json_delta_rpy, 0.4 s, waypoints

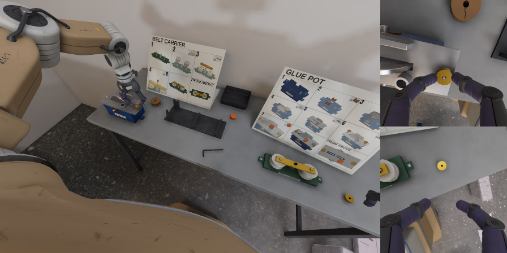R 338 -430 984, 20 -14 -97, -40 -91 5, 39, tips 0 -28 146, 0 28 146. L 454 465 938, 0 0 -100, 26 -97 0, 21, tips 0 20 146, 0 -17 146. Base. Head 23 53. Camera 86 29 1438, 56 24 -80, 39 -92 0

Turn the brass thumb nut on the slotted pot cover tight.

{"right": {"position": {"x": 0.0, "y": 0.0, "z": 0.4}, "rotation": {"roll": 0.0, "pitch": -0.1, "yaw": 0.0}, "thumb": {"thumb_x": 0.0, "thumb_y": -0.3, "thumb_z": -0.7}, "index": {"index_x": 0.0, "index_y": 0.3, "index_z": 0.1}}, "left": {"position": {"x": 0.4, "y": 0.6, "z": 3.1}, "rotation": {"roll": 0.2, "pitch": -0.2, "yaw": 4.1}, "grip": 0.22, "thumb": {"thumb_x": 0.0, "thumb_y": 4.4, "thumb_z": 0.3}, "index": {"index_x": 0.0, "index_y": -4.6, "index_z": 0.4}}, "base": {"forward": 0.2, "left": 0.0, "turn_left": 0.0}}
